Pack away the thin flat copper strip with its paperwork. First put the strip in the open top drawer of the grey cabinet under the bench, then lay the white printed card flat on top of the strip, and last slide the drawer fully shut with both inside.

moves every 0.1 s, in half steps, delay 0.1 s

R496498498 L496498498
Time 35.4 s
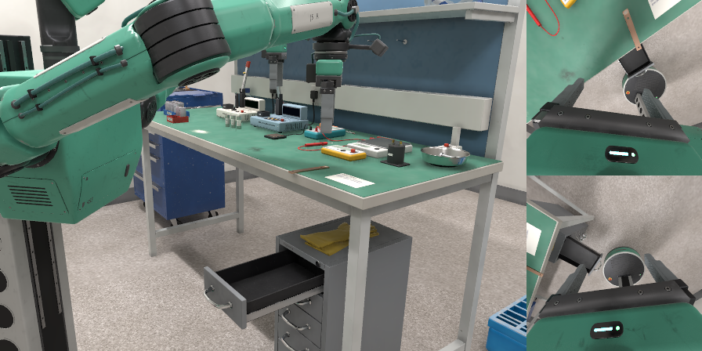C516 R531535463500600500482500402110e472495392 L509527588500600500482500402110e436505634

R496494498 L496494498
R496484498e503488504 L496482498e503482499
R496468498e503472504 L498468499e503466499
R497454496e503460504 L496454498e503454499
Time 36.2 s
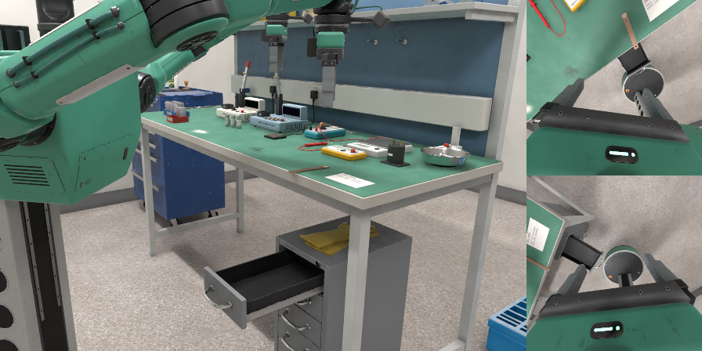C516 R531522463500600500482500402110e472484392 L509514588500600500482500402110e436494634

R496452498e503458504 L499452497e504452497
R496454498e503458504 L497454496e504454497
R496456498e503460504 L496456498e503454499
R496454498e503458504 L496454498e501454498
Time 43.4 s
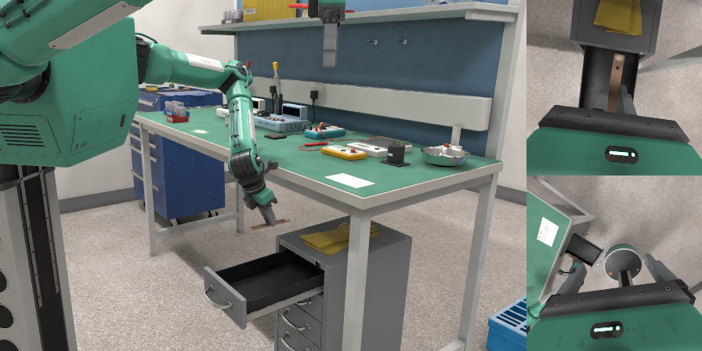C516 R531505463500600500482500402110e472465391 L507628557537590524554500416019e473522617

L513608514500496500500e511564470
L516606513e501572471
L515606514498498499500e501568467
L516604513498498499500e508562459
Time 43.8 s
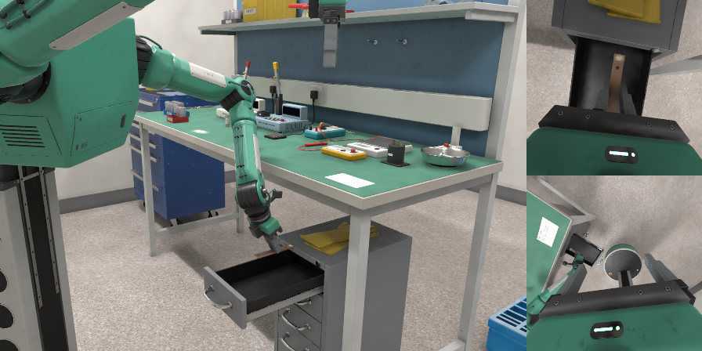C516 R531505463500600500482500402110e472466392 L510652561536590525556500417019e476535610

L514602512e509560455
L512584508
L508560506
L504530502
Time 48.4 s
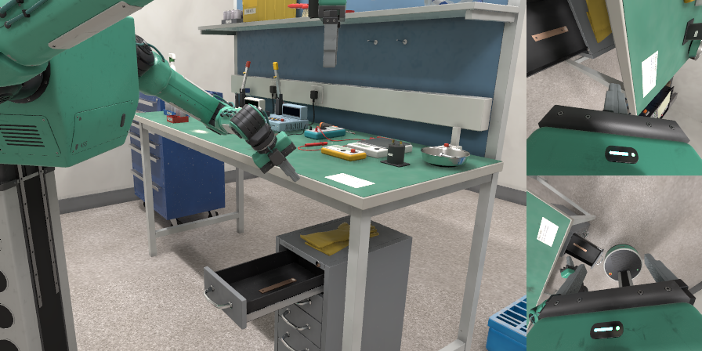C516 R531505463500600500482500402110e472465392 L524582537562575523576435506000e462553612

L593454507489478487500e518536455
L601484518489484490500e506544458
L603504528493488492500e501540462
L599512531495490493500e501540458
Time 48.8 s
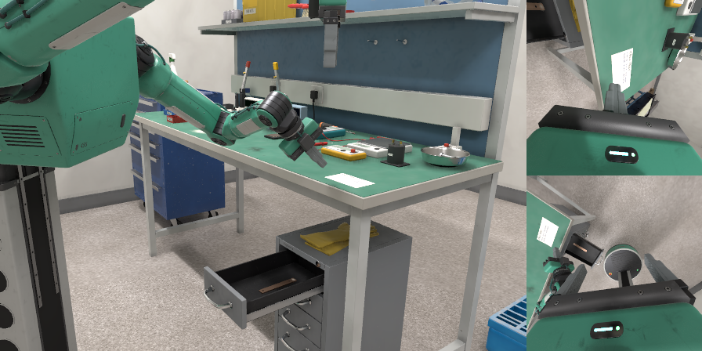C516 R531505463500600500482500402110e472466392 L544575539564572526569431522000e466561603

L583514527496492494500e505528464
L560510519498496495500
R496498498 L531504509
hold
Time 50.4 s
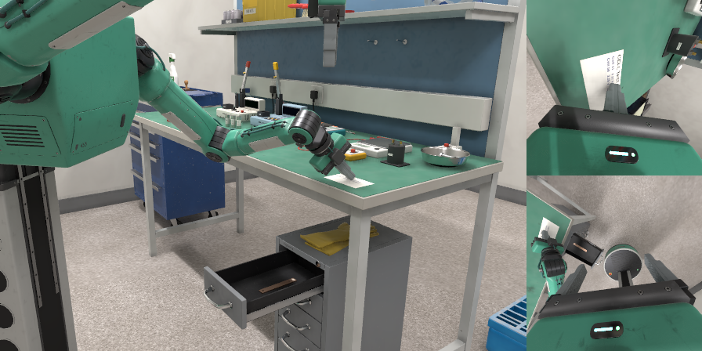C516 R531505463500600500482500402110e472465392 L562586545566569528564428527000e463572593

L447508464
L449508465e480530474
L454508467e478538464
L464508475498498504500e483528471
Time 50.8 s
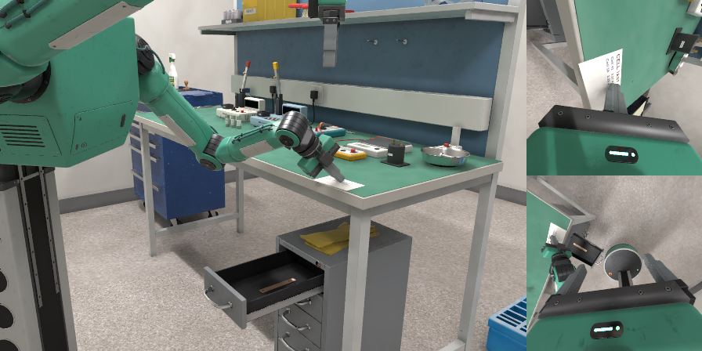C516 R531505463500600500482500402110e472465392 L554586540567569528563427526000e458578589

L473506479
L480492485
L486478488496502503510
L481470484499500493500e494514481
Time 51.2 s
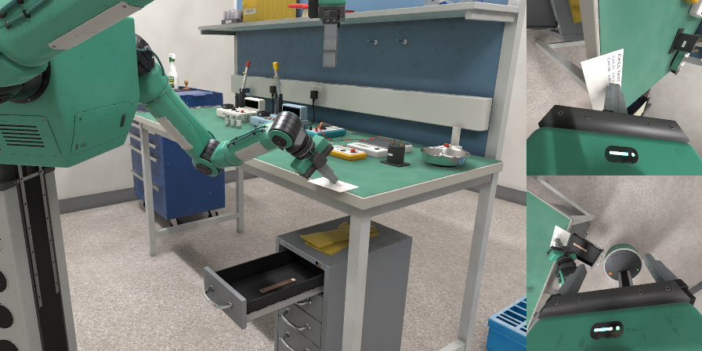C516 R531505463500600500482500402110e472465392 L549585536566569528564428527000e456581586

L466474474503498481518e474532468
L449478463507496472500e450548457
L444480460508496466510e434554448
L457504469509496464500e418556453
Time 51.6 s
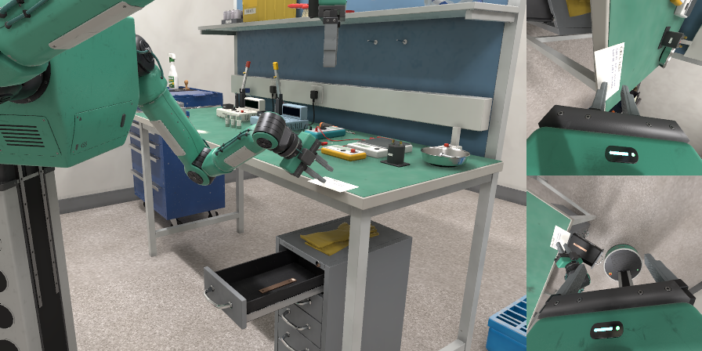C516 R531505463500600500482500402110e472465392 L542580530575558531552419526035e451587580

L478530486508496466504e412548461
L501536503507498472500e427534471
L517526515505498482500e452520480
L527512523503500490500e486506493
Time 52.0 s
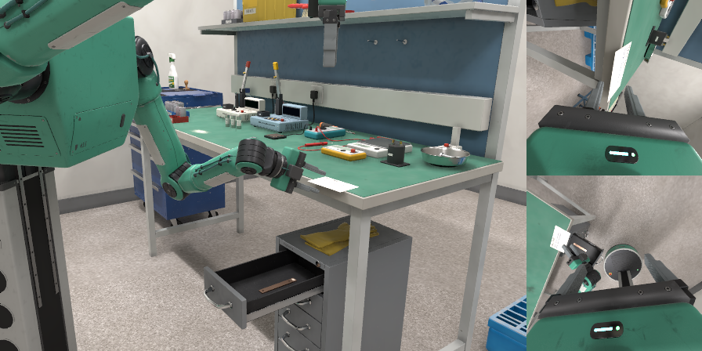C516 R531505463500600500482500402110e472466392 L539585528585539535533408522040e434597572

L531502523502500496500e509496505
L520498515
hold
hold
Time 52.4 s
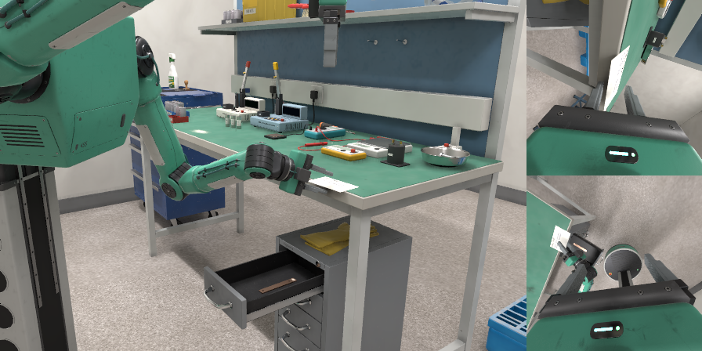C516 R531505463500600500482500402110e472465392 L544586532586536535530407521040e433597572

hold
hold
L502492501498500499500
L505484503
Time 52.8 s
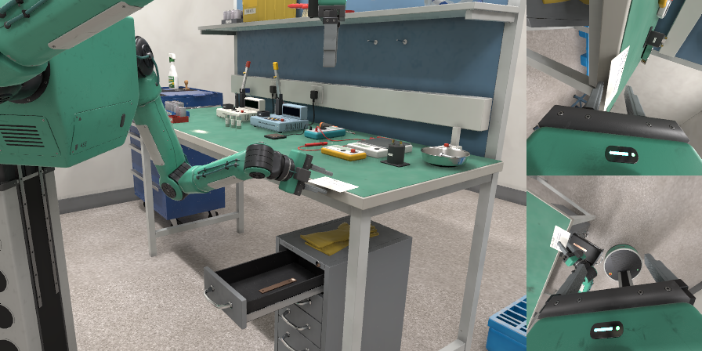C516 R531505463500600500482500402110e472465392 L544586532586536535530407521040e432597572

L505480503498500499500
L504482502496500498500
L502488501
hold
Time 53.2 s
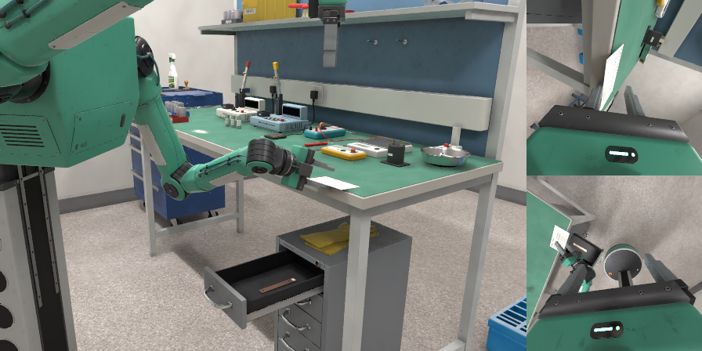C516 R531505463500600500482500402110e472465392 L545582533587536534530407523040e434597572

hold
L498498499501498498460
hold
L498498499500500500500
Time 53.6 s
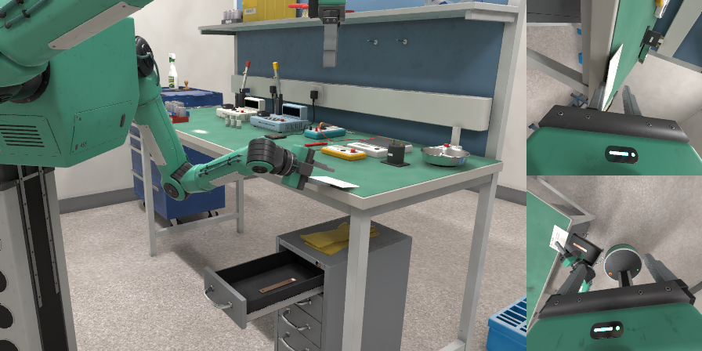C516 R531505463500600500482500402110e472465392 L545582533587536535529407523021e434597572

hold
hold
hold
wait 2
L475484492
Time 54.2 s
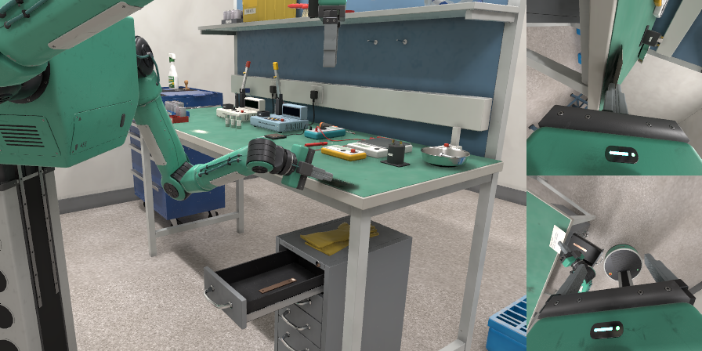C516 R531505463500600500482500402110e472466392 L546582533587535535529407522000e434597572

L449472485498500504500e490504497
L419476487495502506500e469506504
L399492495493502510500e443508514
L393514503492502512500e426508521
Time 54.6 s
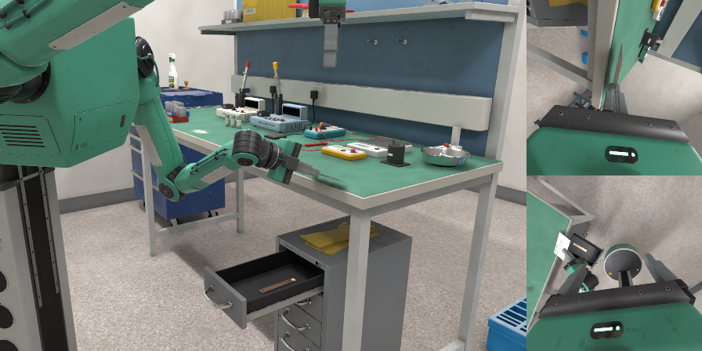C516 R531505463500600500482500402110e472466392 L533578531586539533532409525000e430598572

L400534511492502512500e413506525
L424562522493502510500e393506512
L449584530493502510500e382504498
L467600535494500508500e380502476
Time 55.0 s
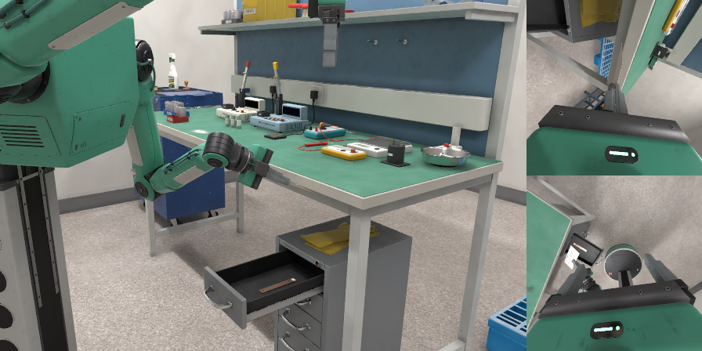C516 R531505463500600500482500402110e472466392 L515588534583548529540413529000e411599576

L475602536495500506500e393498472
L477602536496502507500e406496463
L479602536495502509500e417494455
L482604536495502506500e438492468
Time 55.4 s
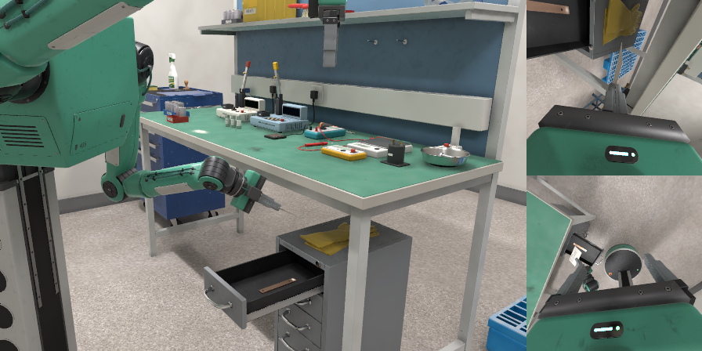C516 R531505463500600500482500402110e472466392 L510610542580554526545417532000e388599571

L483602536495500504500e452494471
L486604536497500505500e462498460
L489602535497500505500e475500460
L493602535e490502475
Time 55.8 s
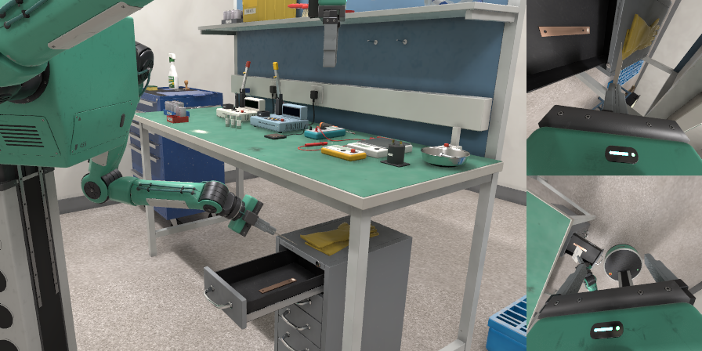C516 R531505463500600500482500402110e472466392 L508632549578558524549420534000e376598564

L499602533497500501500e499506466
L501602532e511510465
L502598530499500502500e519512463
L504580527e522512462
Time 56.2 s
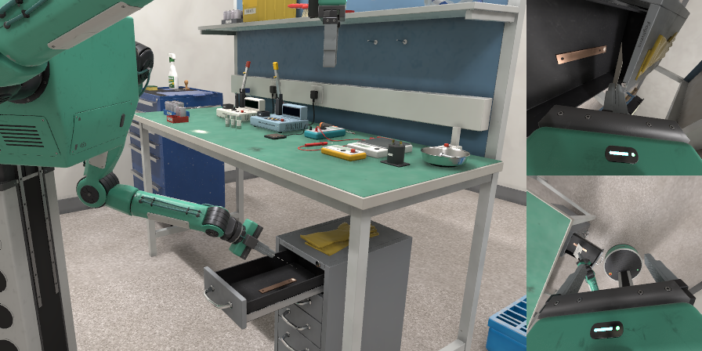C516 R531505463500600500482500402110e472466392 L508655557578559523550421535000e375599557

L502558517e520508470
L501530507e514504487
Le505502498
hold
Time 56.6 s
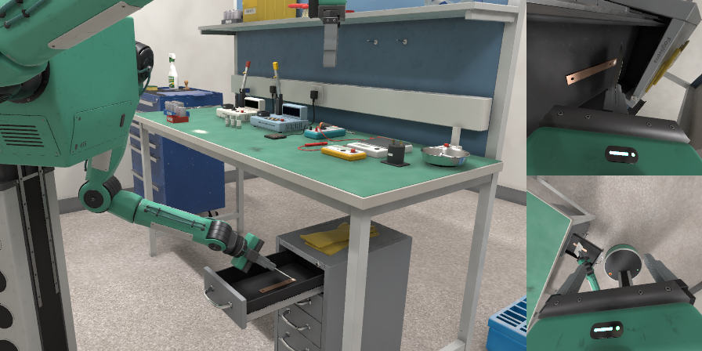C516 R531505463500600500482500402110e472466392 L509666560577560522551421535000e378600551

hold
hold
hold
L505518503498504499500
L511536505496506495500
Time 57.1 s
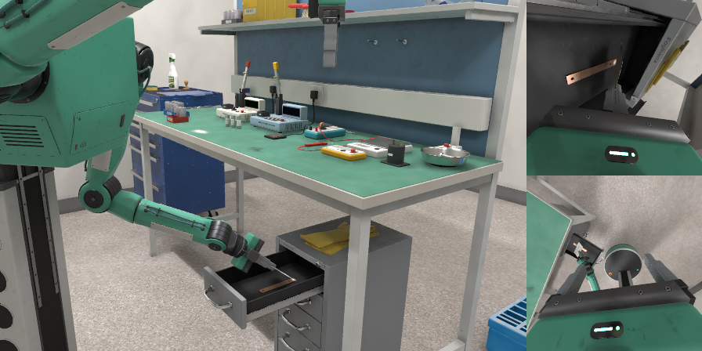C516 R531505463500600500482500402110e472466392 L509665560577560523551421535000e378600551

L511536505
L503526499498502499500
L499510497e507502490
L498502499500500500540
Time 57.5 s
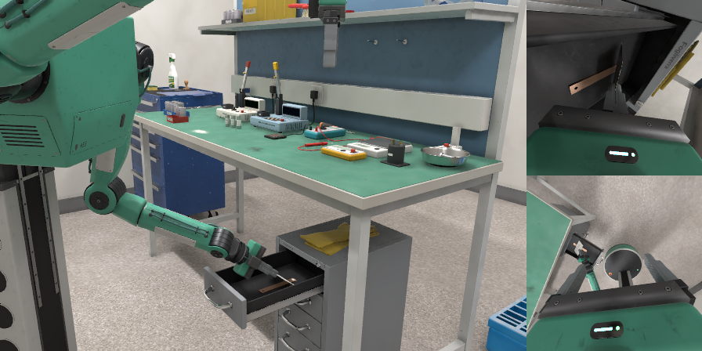C516 R531505463500600500482500402110e472466392 L511672561579559519550421535000e382601551

L498498499500500500540
L498498499500500500540
L497498501500500500522
hold
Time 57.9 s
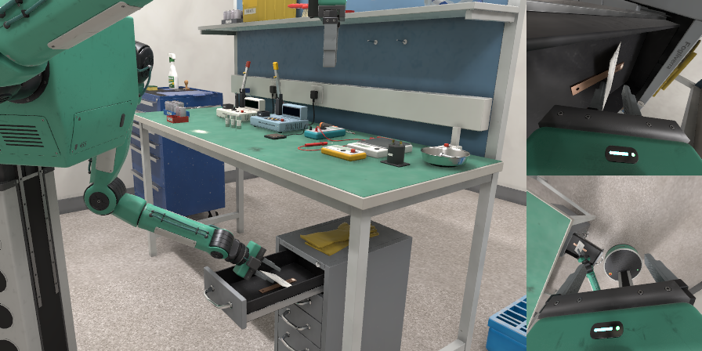C516 R531505463500600500482500402110e472466392 L511673561579559519550421535040e382602550

hold
hold
hold
L487498491
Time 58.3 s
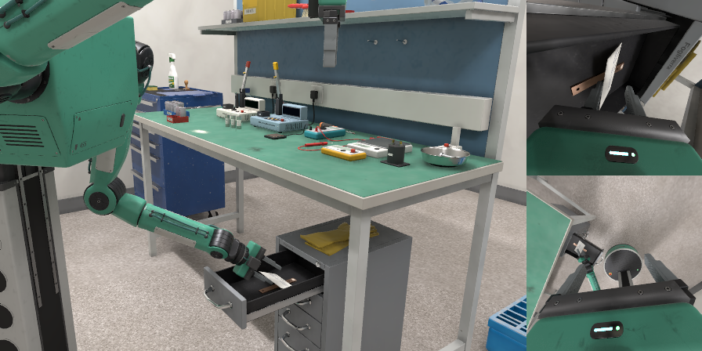C516 R531505463500600500482500402110e472466392 L510673561579559519551421535042e382601550

L473498482
L465498475
L466492478500500500493
L468472479499500502500
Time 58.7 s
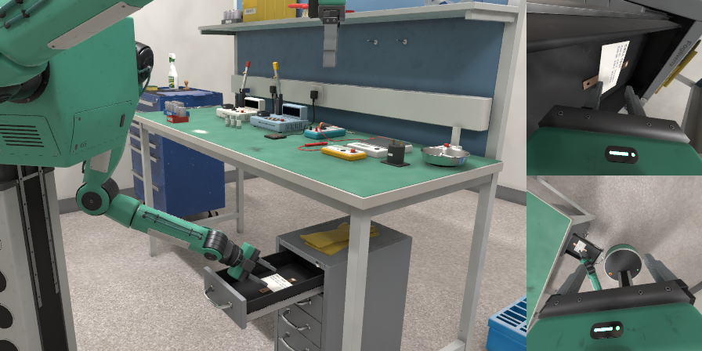C516 R531505463500600500482500402110e472466392 L505673557579559519551421535042e378601546

L472448481500498504488
L468424479499498506500e454482519
L460412473499498506491e449478521
L442424464498496508500
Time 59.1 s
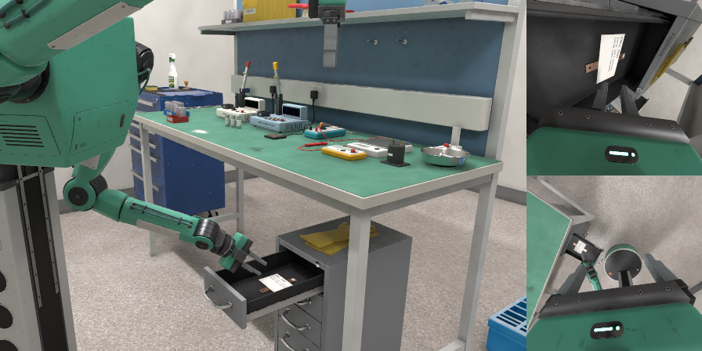C516 R531505463500600500482500402110e472466392 L498661553576562519553423536016e370597546

L428448452497496510494
L417474444497496510500e435464451
L412492439497496510500e438460455
L409500437497496510500e440460472
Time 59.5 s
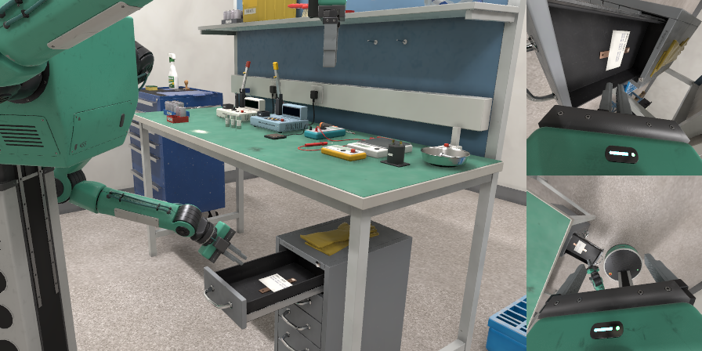C516 R531505463500600500482500402110e472466392 L483651542571567520557428539009e356591542

L412506439497496510491e446462486
L425530448497496510500e468476492
L446554461498498508500e490490497
L474562480e511508510
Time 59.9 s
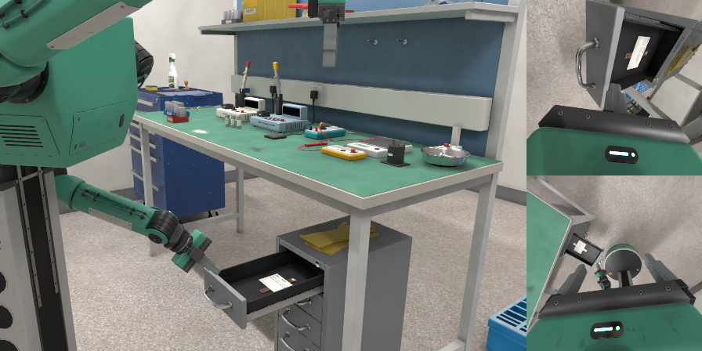C516 R531505463500600500482500402110e472466392 L466656530565573521561433542000e345583537

L496556495499500502500e521516511
L503534504e517514506
Le506506501
hold
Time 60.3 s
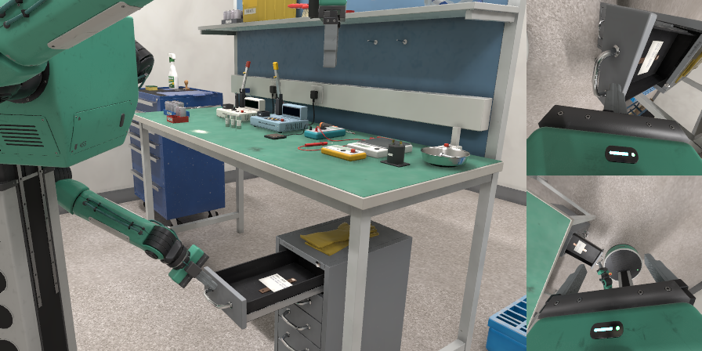C516 R531505463500600500482500402110e473466392 L465665529565574521562434543000e347585538

hold
L510510507
L523520516
L536520525e532522499
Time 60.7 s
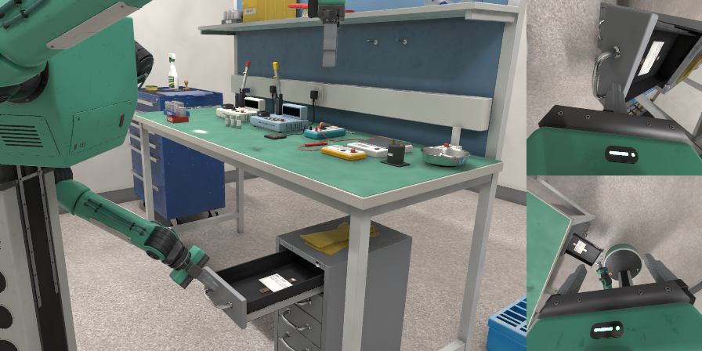C516 R531505463500600500482500402110e473466392 L466667530564574520562434543000e348585539

L544512532e536524500
L561506543e548532520
L575502552e558536523
L583502558e566536529
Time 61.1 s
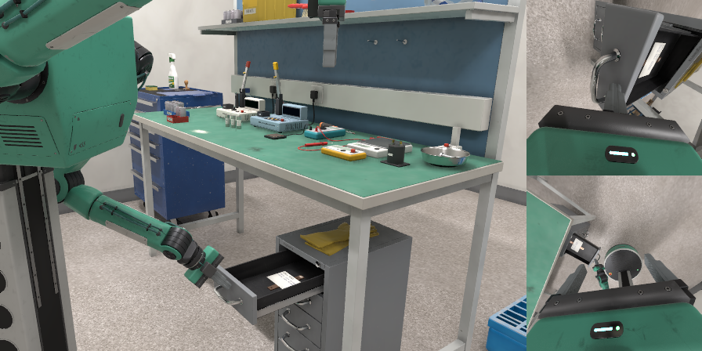C516 R531505463500600500482500402110e473466392 L477669537564574521562434543000e355590540

L581500557e568534544
L581498557e571530554
L581498557e572526553
L581498557e574522549
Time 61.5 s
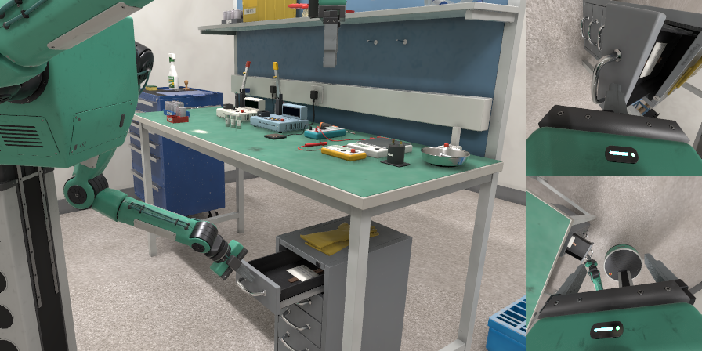C516 R531505463500600500482500402110e472466392 L496670551564574520562434543000e373599552

L581496557e575518547
L581496557e576514546
L579496556e576510544
L575496554e574506540
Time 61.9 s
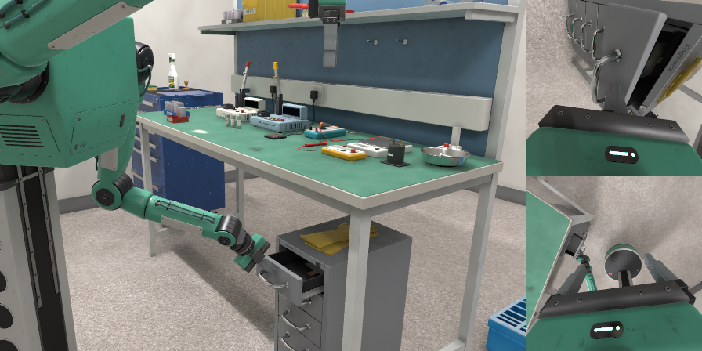C516 R531505463500600500482500402110e472466392 L511670561564574520562435543000e385601559

L571496550e569502536
L554496539
L538496526501500498500
L527496518
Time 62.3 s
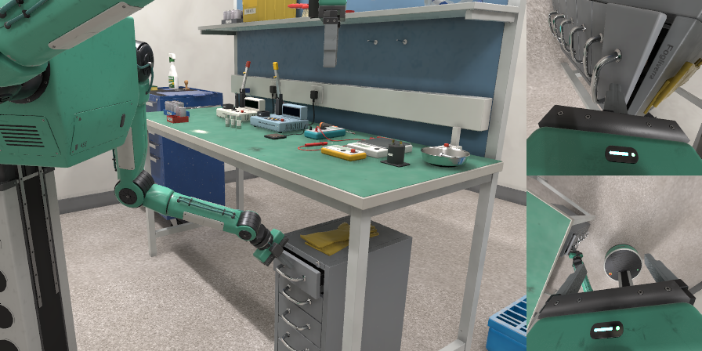C516 R531505463500600500482500402110e472466392 L524669570564574521562434543000e399602567

L521496515
L512498508
hold
L498498499
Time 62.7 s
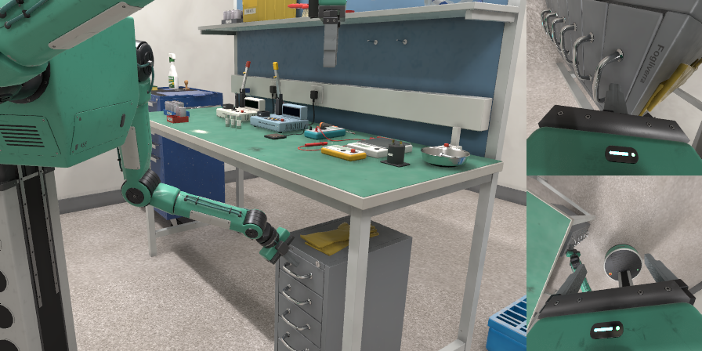C516 R531505463500600500482500402110e472466392 L528669573564574521562434543000e403602569

hold
L496496498
L481488488
L464478475500500500530
L445468463e444498487
L433462455500500500540e435496482
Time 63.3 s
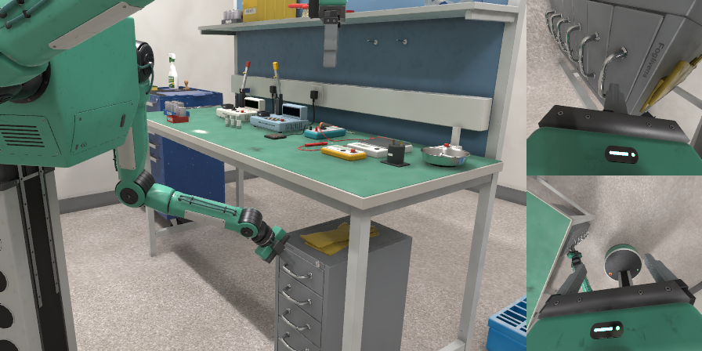C516 R531505463500600500482500402110e472466392 L523666570564574521562434543000e399602567

L430460453501500498540e430494478
L435462455501500498540
L447470464500500500540
L462478474500500500540
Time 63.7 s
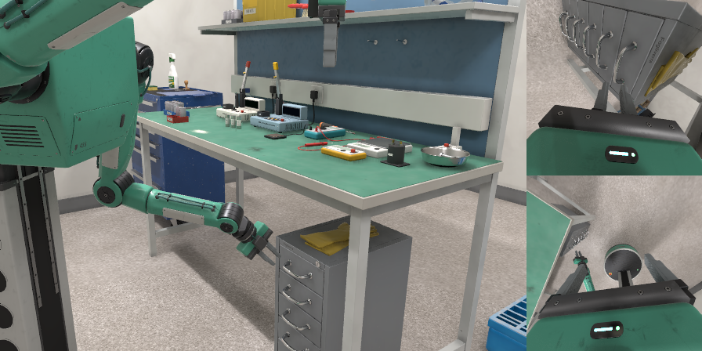C516 R531505463500600500482500402110e472466392 L509659560565574521562434543032e384600563

L480488485500500500540
hold
hold
hold
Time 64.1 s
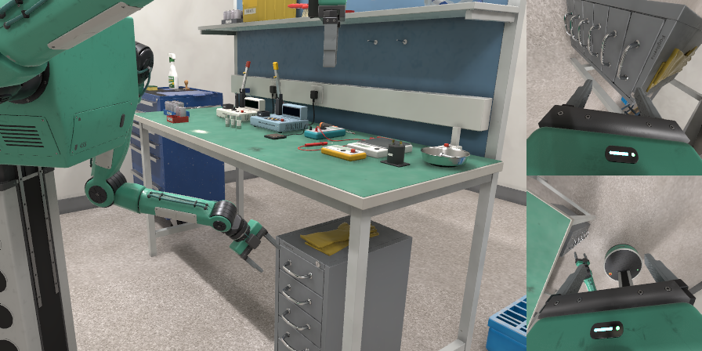C516 R531505463500600500482500402110e472466392 L506657557564574520562434543080e379599561

hold
hold
hold
hold
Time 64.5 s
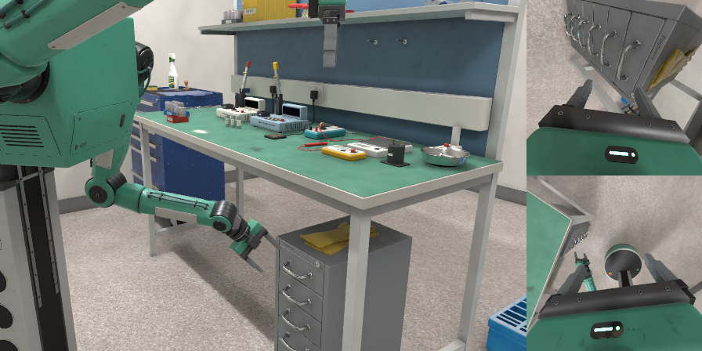C516 R531505463500600500482500402110e472466392 L506657557564574520562434543080e379599561

hold
hold
hold
hold
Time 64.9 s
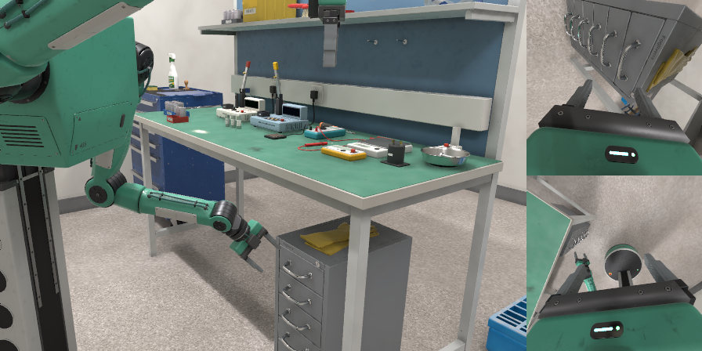C516 R531505463500600500482500402110e472466392 L506657557564574520562434543080e379599561

done
